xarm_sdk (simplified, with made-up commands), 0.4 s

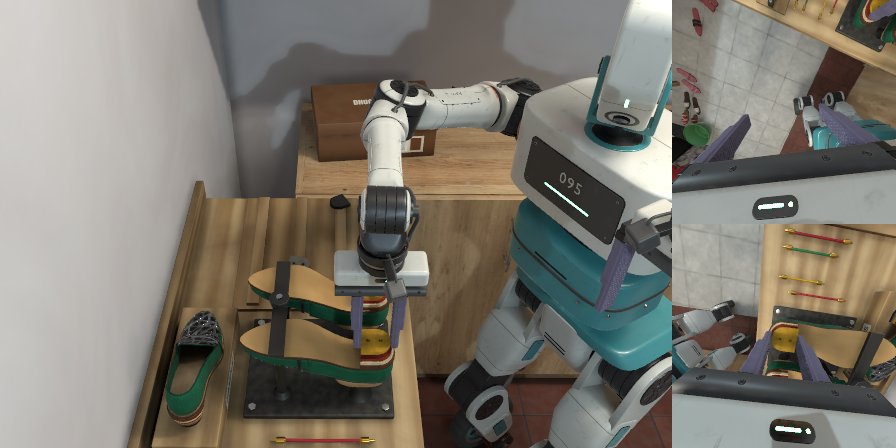R 523 16 1038, 0 0 -100, 87 -49 0, 45. L 322 301 1219, 0 0 -100, 0 -100 0, 128. Camera 908 566 1857, -37 -65 -66, -87 49 0
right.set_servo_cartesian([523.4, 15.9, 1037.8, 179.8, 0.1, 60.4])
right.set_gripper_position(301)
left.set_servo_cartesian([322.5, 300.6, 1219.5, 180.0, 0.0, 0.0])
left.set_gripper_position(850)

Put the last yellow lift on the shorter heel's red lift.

right.set_servo_cartesian([523.2, 16.2, 1029.4, 179.7, 0.1, 60.4])
right.set_gripper_position(374)
left.set_servo_cartesian([322.4, 300.6, 1219.5, 180.0, 0.0, 0.1])
